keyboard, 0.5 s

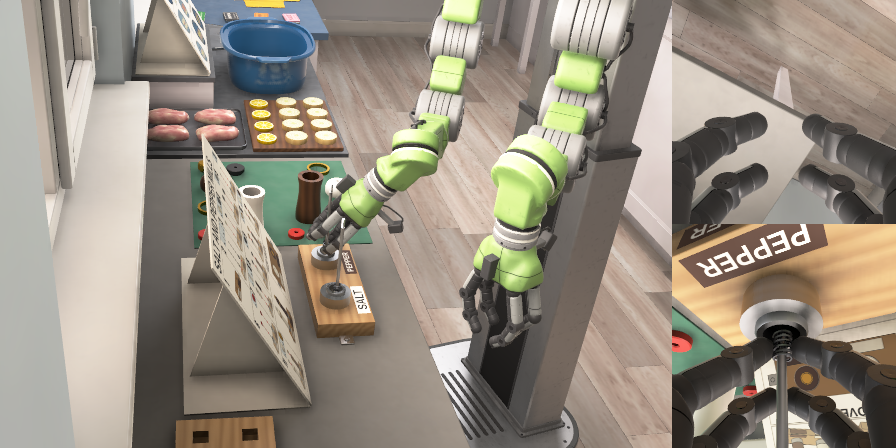R 34 804 1285, -59 80 11, -18 0 -98, 9, tips 18 -13 147, 18 12 147, -18 6 147, -18 -9 147. L 284 710 926, 0 100 0, 60 0 -80, 21, tips 18 18 147, 18 -18 147, -18 -18 146, -18 18 147. Base. Camera 887, 4 51 86, 100 -8 0

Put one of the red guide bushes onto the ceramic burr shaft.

R> z117 thumb 0 -49 -4 index -1 51 -3 middle 0 54 -4 ring 0 -53 -3
